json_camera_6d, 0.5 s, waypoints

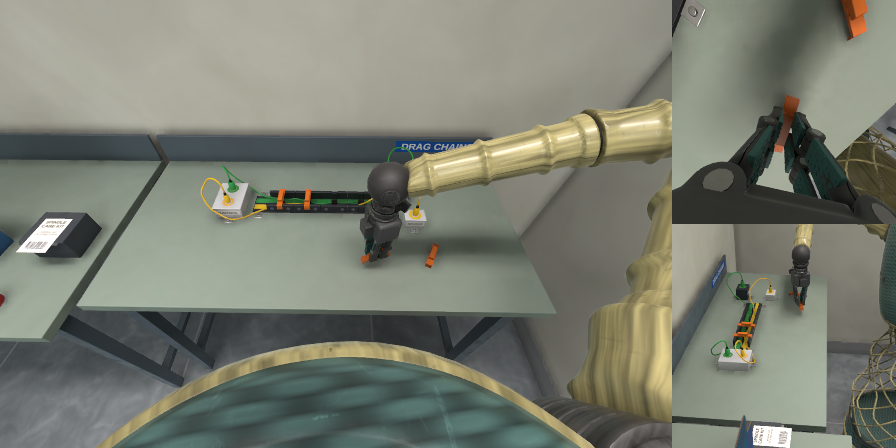R 106 70 730, 0 65 76, 34 72 -61, 13. Base. Head -8 50. Camera 667, 0 -65 -76
{"arm": {"position": [0.106, 0.070, 0.730], "rotation": [0.941, -0.258, 0.218, 0.337, 0.716, -0.611], "gripper": 0.013}, "base": [0.000, 0.000, 0.000], "head": [-0.138, 0.866]}

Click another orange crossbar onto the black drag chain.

{"arm": {"position": [0.060, -0.021, 0.788], "rotation": [0.583, -0.628, 0.515, 0.812, 0.431, -0.393], "gripper": 0.000}, "base": [0.000, 0.000, 0.000], "head": [-0.136, 0.866]}
